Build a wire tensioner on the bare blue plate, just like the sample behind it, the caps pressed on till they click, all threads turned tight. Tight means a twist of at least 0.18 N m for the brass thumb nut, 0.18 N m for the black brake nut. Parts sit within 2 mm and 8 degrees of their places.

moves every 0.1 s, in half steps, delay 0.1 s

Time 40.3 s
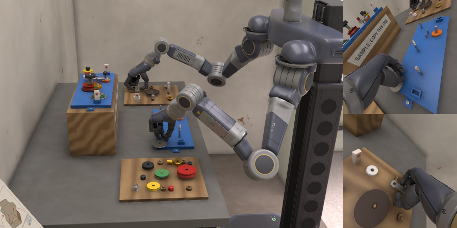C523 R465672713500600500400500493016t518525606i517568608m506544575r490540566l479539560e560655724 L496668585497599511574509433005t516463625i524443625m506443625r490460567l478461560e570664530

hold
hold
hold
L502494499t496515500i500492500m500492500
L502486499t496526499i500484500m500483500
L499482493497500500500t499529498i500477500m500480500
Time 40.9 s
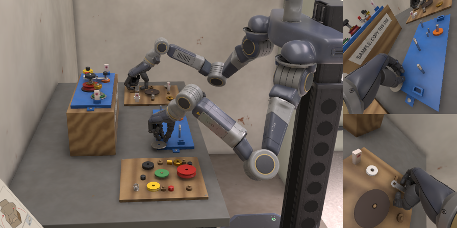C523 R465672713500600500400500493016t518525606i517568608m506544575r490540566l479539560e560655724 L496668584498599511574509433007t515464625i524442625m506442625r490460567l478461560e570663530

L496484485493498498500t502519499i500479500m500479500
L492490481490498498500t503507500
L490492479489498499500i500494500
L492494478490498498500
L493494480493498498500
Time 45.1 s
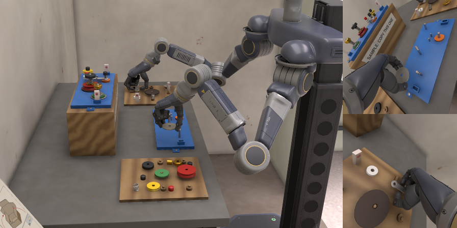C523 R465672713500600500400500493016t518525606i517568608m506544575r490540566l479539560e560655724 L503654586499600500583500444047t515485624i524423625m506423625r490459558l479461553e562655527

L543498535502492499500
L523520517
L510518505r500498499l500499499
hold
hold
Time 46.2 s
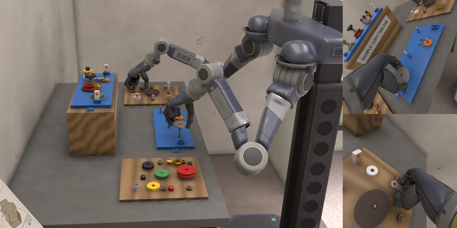C523 R465672713500600500400500493016t518525606i517568608m506544575r490540566l479539560e560655724 L510657593500600499585499448047t515485624i524423625m506423625r490457556l478459551e562657529

L500502497
hold
L503500497
L504500499
L503500500
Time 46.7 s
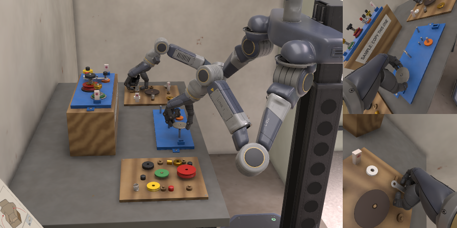C523 R465672713500600500400500493016t518525606i517568608m506544575r490540566l479539560e560655724 L510658592500600500585500448047t515485624i524423625m506423625r490457556l478459551e563658529

hold
hold
L503506500501500502500
L503514500
L502532499
L502546499
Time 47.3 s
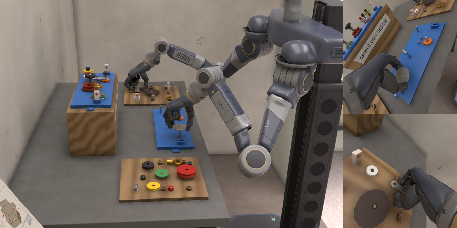C523 R465672713500600500400500493016t518525606i517568608m506544575r490540566l479539560e560655724 L510661593500600500585500448047t515485624i524423625m506423625r490457556l478459551e565660530

L502538499
L502520499
L503508500
hold
hold
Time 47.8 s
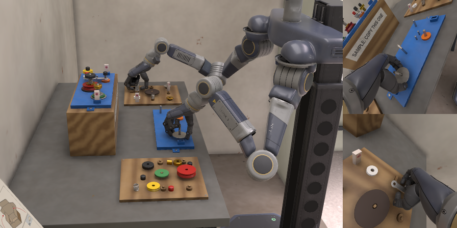C523 R465672713500600500400500493016t518525606i517568608m506544575r490540566l479539560e560655724 L510668593500600500585500448047t515485624i524423625m506423625r490457556l478459551e571665532

R502500499t500505500i500495500 L502498499t501493499i499504499m500503499
Lt501500500i500500501m500501500
Ri501495500 Lt500501500i500498500m500499500
Rt500502500i501495500 Lt500502500i500497500m500497500
Ri501495500 L503492500t500503500i500496500m500496500
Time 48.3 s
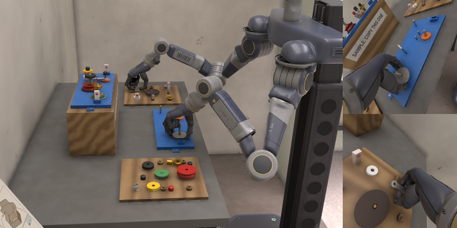C523 R465672713500600500400500493008t518530606i518563608m506544575r490540566l479539560e560655724 L510668593500600500585500448050t515487624i524421626m506422625r490457556l478459551e571665532

Rt500502500i500495500 L502484499t500506500i500494500m500493500r500501502l500501501
Rt500503500i500497500 L502478496r500503503l501503503
Rt500501499i500498499m500500499 L502474493t500502500r500502506l501501505
Rt500504498i501495497m500500497r500500497l500500498 L497472479i499499500r500501504l501501503e487480482
Rt501507496i502492495l500500497 L492474462l500500502
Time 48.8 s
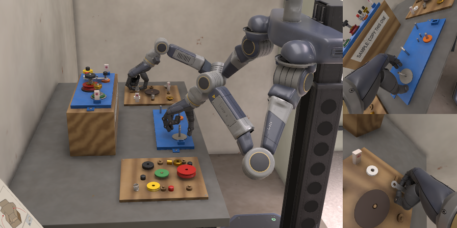C523 R465672713500600500400500493005t517531606i518559608m506544574r490540566l479539560e560655724 L510663592500600500585500448062t515492624i524415626m506415625r490460561l479461555e568662531

R502490499m500500497r500500497 L491480452500496500500r500500502l500500502
R503480497t501508497i502491496m500500497r500500497l501500497 L492486454500490500500l500500502
R505472496i501491496m500500497r500500497 L496492467500484500500r500500502
R508468488m500500497r500500497l501501498 L497496479500478500500r500500502l500500502
R520466462m500500497r500500497l500500498 L497498484500476500500r500500502
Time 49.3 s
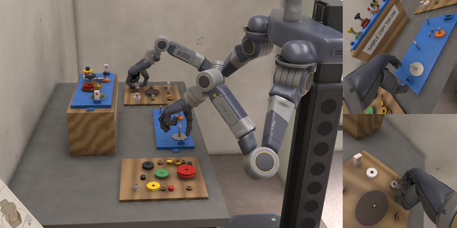C523 R465668712500600501400500493003t518533606i519558608m506544569r490540561l479539555e559653725 L507659581500600500590500456062t515492624i523415626m506415625r490460564l478461558e569660527

R532468439500498500500 L497498481500476500500r500500502
R527478445500484500500m500500497r500501498l500500498 L494498468500476500500l501500501
R517490467500470500500 L492496457500476500500
R513496476501464502500 L490496451500476500500e511496488
R516496473501462502500m500501498r499501498l500501499 L490496448500476500500e512494487
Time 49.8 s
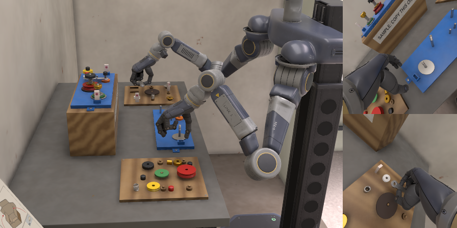C523 R471662701500600501402500478003t518533606i518558608m506544565r491541558l479539552e558654724 L505658573500600500598500478062t515492624i523415626m506415625r490460566l479461560e570660526

R523494457501462502500 L490496448500476500500e509496489
R532494442501464502500e500500500 L490494448498476501500
R535494433500462500500r500502499l500501499 L490496448498476501500
R535492433500462500500 L490496448500476500500
R534492432501464502500 L490496448500476500500
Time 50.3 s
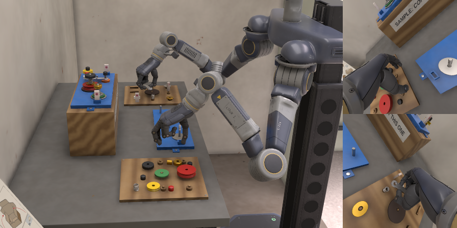C523 R478661687498600502416499445004t518533606i518558608m506545563r490543556l478541551e559654724 L502657558500600500600500501062t515492624i523415626m506415625r490460566l479461560e573659524

R535494433501464502500 L490494448500476500500
R535492433500462500500 L490494448500476500500
R535492433500462500500 L490496451498478501500
R534492435501462502500e482492494 L491496458498478501500
R534494435501462502500e479490494 L493496464500476500500
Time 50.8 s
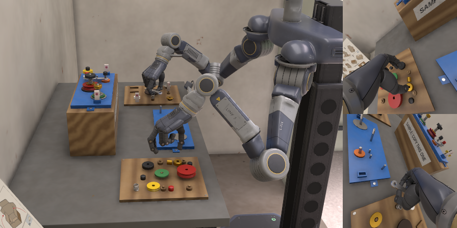C523 R487659668496600502441499419004t518533606i518558608m506545563r490543556l478541551e556654721 L499656544500600500597500524062t515492624i523415626m506415625r490460566l479461560e574658522

R534492435500464500500 L495496470500476500500
R535494433500464500500 L496498477500476500500
R535492433500464503500 L496498480500478500500e492490494
R533492437500462503500 L497500481499480498500
R527494451501462502500 L497502471497486500500
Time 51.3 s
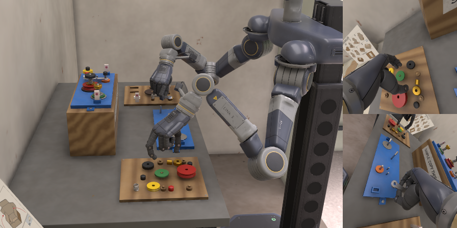C523 R495658651494600501470500405004t518533606i518558608m506545563r490543556l478541551e549652717 L497656537500600501590500543062t515492624i523415626m506415625r490460566l479461560e572656521

R518498466500464500500 L493502464
R515498474500466500500 L493510464
R515498477501468502500 L494518468
R521502463500480500500 L497520481
R528508450e489502481 L502518496501500502500
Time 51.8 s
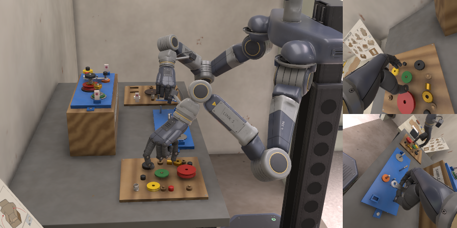C523 R501657640492600500505501400004t518533606i518558608m506545563r490543556l478541551e542649713 L495659528500600500587500549062t515492624i523415626m506415625r490460566l479461560e575657520

R523518459e498508488
R512526480
R505520493 L501498502
hold
hold
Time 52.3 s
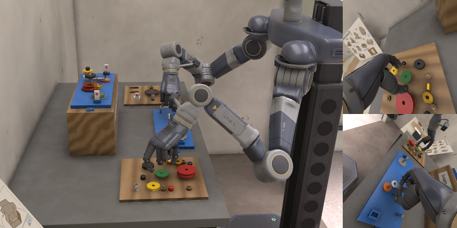C523 R505662632493600500506500400004t518533606i518558608m506545563r490543556l478541551e542652710 L495661528500600500587500548062t515492624i523415626m506415625r490460566l479461560e576658521

hold
hold
hold
R503500503
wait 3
R501504502491498505500 L501508502t500496500i500504500m500504500
